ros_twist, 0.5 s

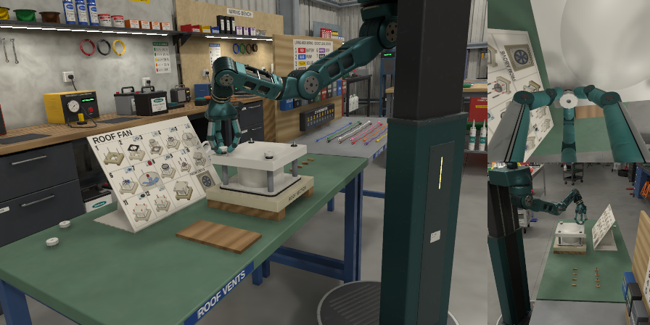R 174 560 989, 0 0 -100, -99 14 0, 22, tips 0 -19 151, 16 9 151, -18 10 151. Base. Camera -839 1012 1233, 86 -44 -26, -47 -88 -6

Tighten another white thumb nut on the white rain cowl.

twist: {linear: {x: 0.000, y: 0.000, z: 0.000}, angular: {x: 0.00, y: 0.01, z: -0.34}}
gripper: {position: 0.024}
thumb: {thumb_x: 0.000, thumb_y: -0.052, thumb_z: 0.028}
index: {index_x: 0.065, index_y: 0.035, index_z: 0.048}
middle: {middle_x: -0.067, middle_y: 0.040, middle_z: 0.049}
cmd_vel: {linear: {x: 0.000, y: 0.000}, angular: {z: 0.000}}
